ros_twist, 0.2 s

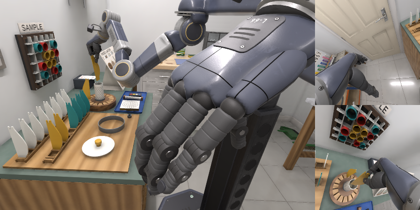R 435 -558 273, 1 -5 -100, 65 -76 4, 0, tips 15 40 124, 16 53 126, 6 45 63, -10 43 56, -22 42 51. L 361 312 358, 0 0 -100, -100 0 0, 96, tips 15 12 123, 21 -106 124, 4 -106 125, -13 -107 122, -28 -104 102. Base. Camera 461 433 485, -34 -83 -44, -93 35 5

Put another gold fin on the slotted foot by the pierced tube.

right_twist: {linear: {x: -0.052, y: -0.195, z: 0.019}, angular: {x: -0.06, y: 0.01, z: 0.70}}
right_gripper: {position: 0.000}
right_thumb: {thumb_x: 0.000, thumb_y: 0.000, thumb_z: 0.000}
right_index: {index_x: 0.000, index_y: 0.000, index_z: 0.000}
right_middle: {middle_x: 0.000, middle_y: 0.000, middle_z: 0.000}
right_ring: {ring_x: 0.000, ring_y: 0.000, ring_z: 0.000}
right_little: {little_x: 0.000, little_y: 0.000, little_z: 0.000}
left_twist: {linear: {x: 0.000, y: -0.002, z: 0.001}, angular: {x: 0.00, y: 0.00, z: 0.00}}
left_gripper: {position: 0.096}
left_thumb: {thumb_x: 0.000, thumb_y: 0.000, thumb_z: 0.000}
left_index: {index_x: 0.000, index_y: 0.000, index_z: 0.000}
left_middle: {middle_x: 0.000, middle_y: 0.000, middle_z: 0.000}
left_ring: {ring_x: 0.000, ring_y: 0.000, ring_z: 0.000}
left_little: {little_x: 0.000, little_y: 0.000, little_z: 0.000}
cmd_vel: {linear: {x: 0.000, y: 0.000}, angular: {z: 0.00}}
